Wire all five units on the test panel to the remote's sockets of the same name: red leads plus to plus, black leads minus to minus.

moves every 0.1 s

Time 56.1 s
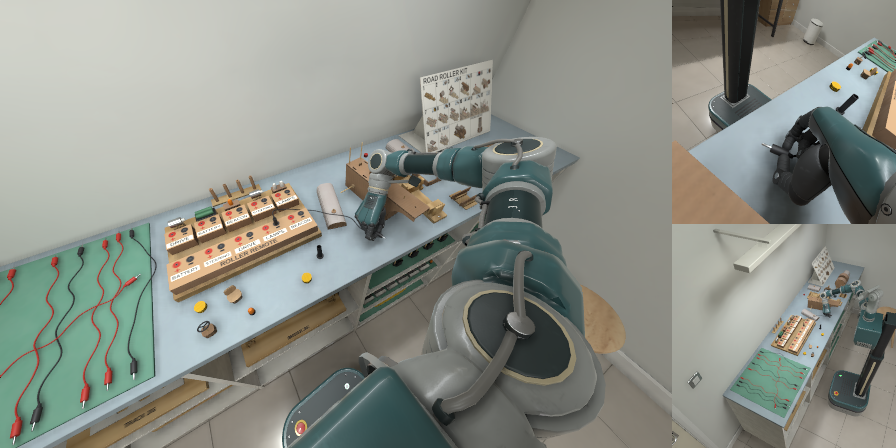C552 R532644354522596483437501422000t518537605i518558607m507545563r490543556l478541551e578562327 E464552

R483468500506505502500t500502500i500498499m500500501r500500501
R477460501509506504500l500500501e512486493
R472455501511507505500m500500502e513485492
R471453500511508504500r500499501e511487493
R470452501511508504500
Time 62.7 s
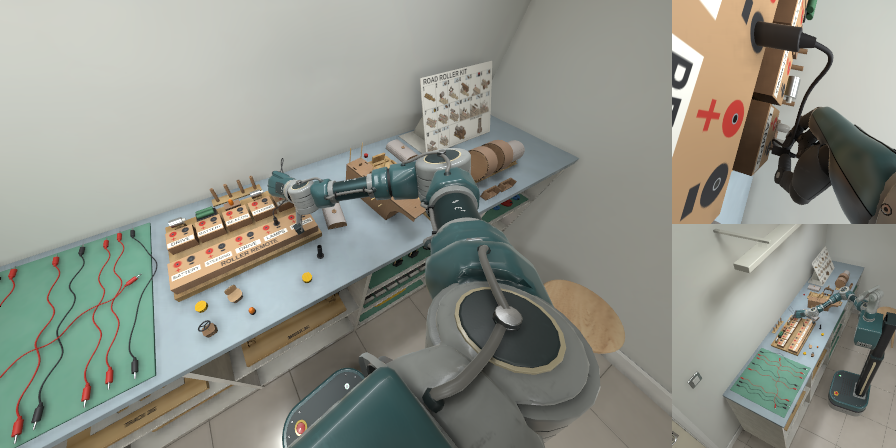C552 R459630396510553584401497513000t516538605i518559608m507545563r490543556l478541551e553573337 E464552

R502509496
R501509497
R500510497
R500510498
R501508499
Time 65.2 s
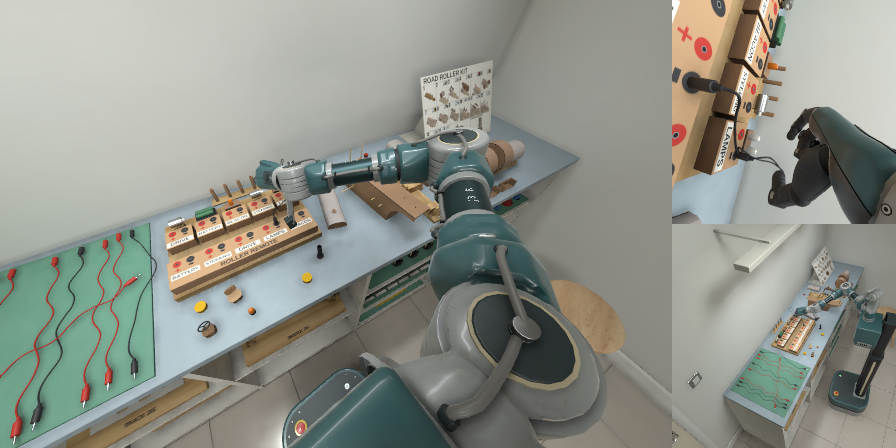C552 R456613383508562578400501510032t514515612i515582615m507543572r490541563l478539556e556563338 E464552

R477481465483494496500t500486514r500500502l500500502
R473490461482493496500m499500502r500500502
R473495459482494496500l500500502
R473497458482494495500m500500501
R472497458482493495500e472490505
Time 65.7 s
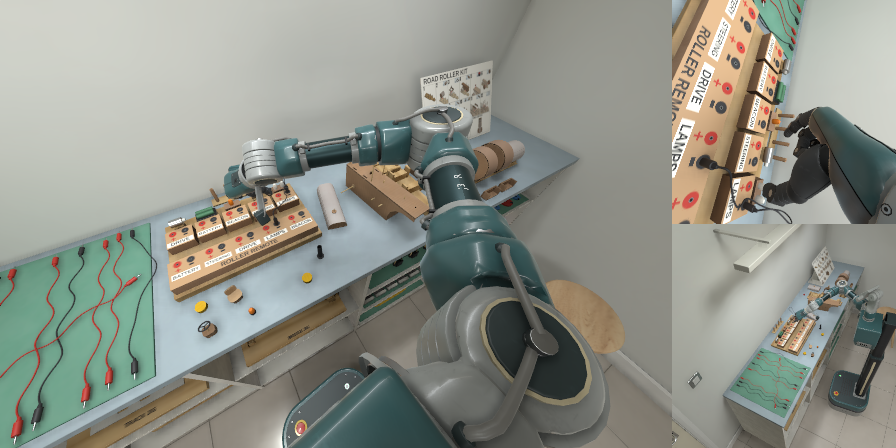C552 R441610362506583555401510496047t515504624i516590625m506543574r490541565l478539559e545555341 E464552

R471498458482493496500l501500501
R472498458482494496500
R472498458482494496500
R471498458482494496500e467500500
R471500458482494496500
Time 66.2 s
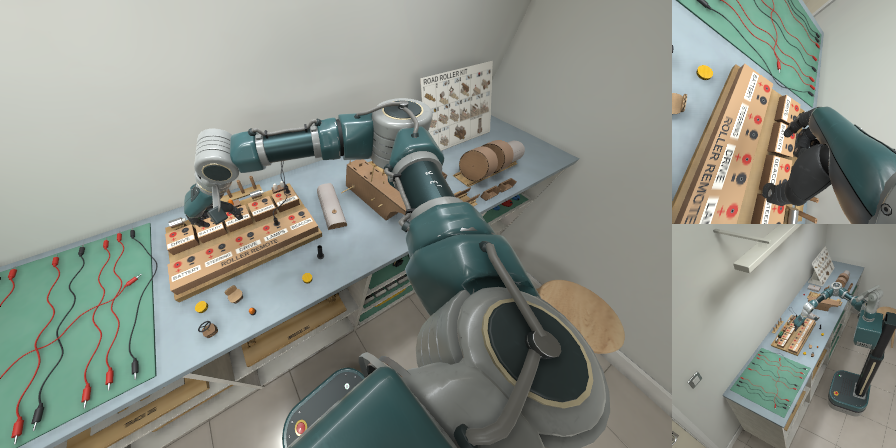C552 R426610339508596526403514480048t515504624i516590625m506543574r490541566l479539560e528553341 E464552

R471499458482493496500
R472500458483493496500
R472499459483494496500e463509493
R472500458482494496500e462511490
R471500459482493496500e461516487
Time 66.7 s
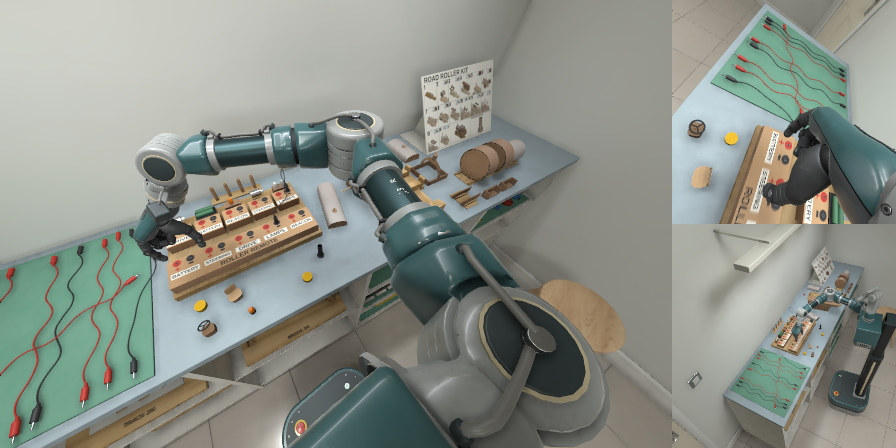C552 R411610315515599494408512463048t515504624i516590625m506543574r490541566l479539560e509557338 E464552

R472503460483493496500e463516485
R475510462483494496500
R477515468482494496500
R481524474482494496500
R486535480483494496500
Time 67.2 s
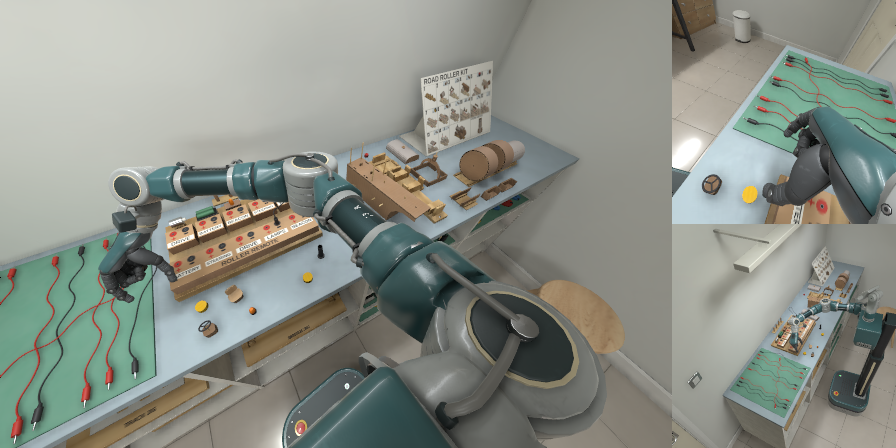C552 R400618298525590465414504450048t515504624i516590625m506543574r490541566l479539560e490569328 E464552

R490541486485494496500
R494536492490496497500
R497526495495498499500
R500513498
R501504499500500500500
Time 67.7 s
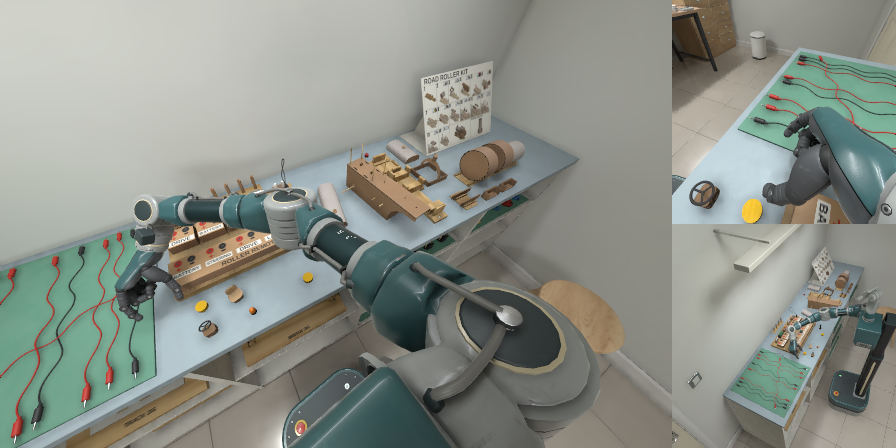C552 R397632294530584455417500445048t515504624i516590625m506543574r490541566l479539560e481581318 E464552

hold
hold
B500501500
B500506500
B499516500
